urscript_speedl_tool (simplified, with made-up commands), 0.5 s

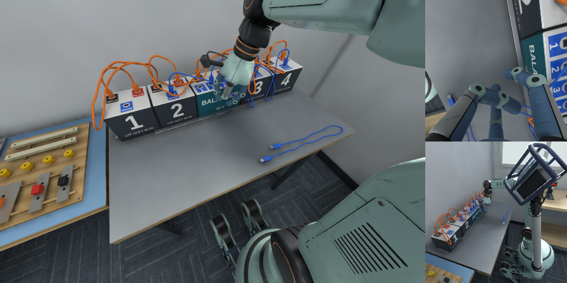R 35 296 380, -28 96 3, 34 7 94, 30, tips 0 28 102, 18 10 147, -18 10 147. Base. Camera 448, 0 81 59, 100 0 0

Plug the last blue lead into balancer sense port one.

speedl(in_tool([-0.171, 0.043, -0.008, 0.42, 0.10, 0.90]), a=5)
rq_move(199)
set_thumb([0.000, 0.000, 0.000])
set_index([0.000, 0.000, 0.000])
set_middle([0.000, 0.000, 0.000])
set_base([0.000, 0.000, 0.000])
